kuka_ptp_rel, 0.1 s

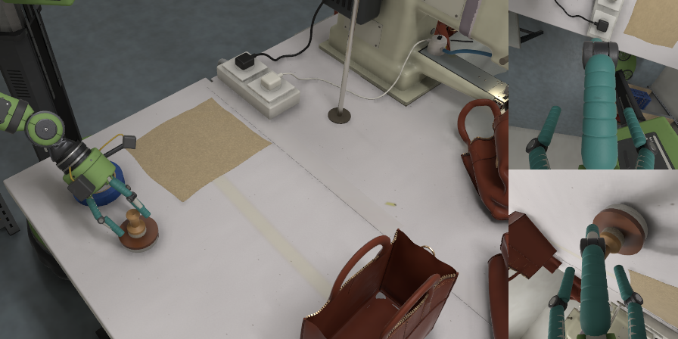R joints 83 116 -120 117 24 -23 156, 336 -561 71, 65 -25 -72, -68 25 -69, 66. L joints 129 5 -104 64 -51 99 -123, 477 -5 413, 0 0 -100, 0 -100 0, 102. Torso joints 699. Camera 629 -1184 935, -7 66 -75, 100 9 -1

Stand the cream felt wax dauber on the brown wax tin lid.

R: PTP_REL {A1 -0.29, A2 0.19, A3 0.33, A4 0.17, A5 0.21, A6 0.03, A7 -0.18}
